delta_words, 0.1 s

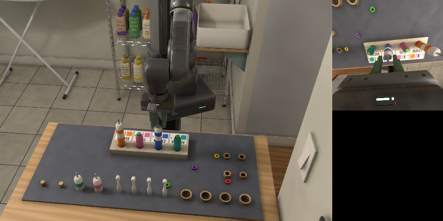R -31 866 934, 0 100 0, -99 0 10, 30. Base. Camera 1026, 0 65 76, 100 0 0

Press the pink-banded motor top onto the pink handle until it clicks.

R left 7 up 9 near 14 B500500500
